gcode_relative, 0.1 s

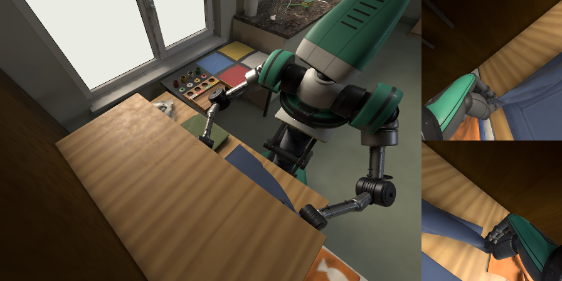R 621 -233 109, 0 1 -100, 100 -4 0, 0, tips 17 36 124, 22 50 126, 5 46 125, -13 47 121, -28 49 109. L 620 190 115, 0 -1 -100, -100 4 0, 0, tips 15 -33 124, 22 -50 125, 4 -47 125, -12 -47 122, -28 -49 110. Base. Camera 813 94 949, -41 -41 -81, -65 76 -6

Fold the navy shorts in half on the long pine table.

T1 G91 G1 X0.5 Y-0.1 Z0.5
T2 G91 G1 X0.0 Y0.0 Z0.0 A0.0 B0.0 C0.0 S0.2
